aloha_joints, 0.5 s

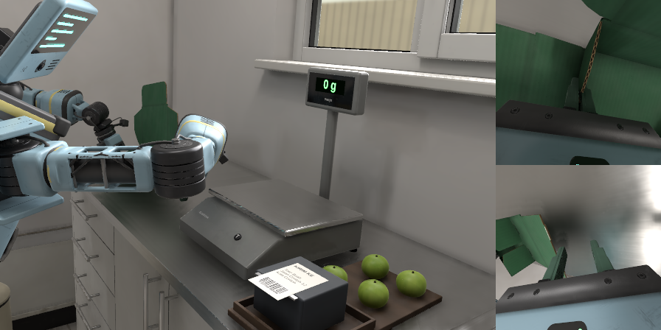R joints 130 60 -96 110 -66 67 -126, 490 -206 66, 6 50 -87, -12 -86 -50, 44. L joints 134 55 -108 111 -96 59 -128, 558 236 24, 38 -22 -90, -14 -97 18, 3. Torso joints 381. Base. Camera -225 -1211 464, 67 70 -25, 73 -68 5
[2.346, 0.967, -1.888, 1.941, -1.674, 1.023, -2.226, 0.02, 2.268, 1.046, -1.678, 1.924, -1.158, 1.162, -2.193, 0.40, 0.381, 0.000, 0.000, 0.000]

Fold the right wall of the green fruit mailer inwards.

[2.338, 0.978, -1.887, 1.931, -1.660, 1.012, -2.247, 0.00, 2.211, 0.991, -1.680, 1.926, -1.128, 0.995, -2.192, 0.40, 0.381, 0.000, 0.000, 0.000]
